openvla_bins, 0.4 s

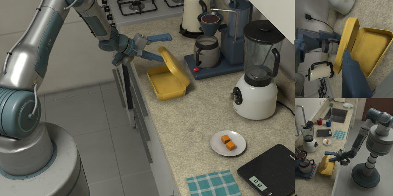R 57 -171 1608, 84 24 49, -48 76 45, 90. Camera 1074, -7 -76 -65

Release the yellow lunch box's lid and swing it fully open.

176 103 125 128 128 128 255
